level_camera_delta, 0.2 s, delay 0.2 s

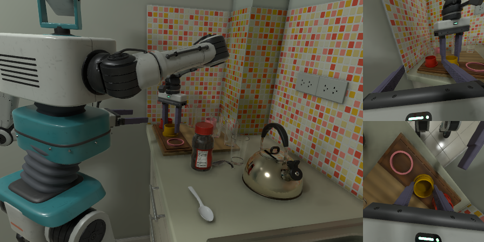R -30 380 1031, 0 100 0, -79 0 61, 59. L -189 338 1064, 76 13 63, 64 1 -77, 128. Base. Camera 437, 2 32 95, 100 -5 0

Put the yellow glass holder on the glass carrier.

R500501500500500500519 L500500500 B500500500
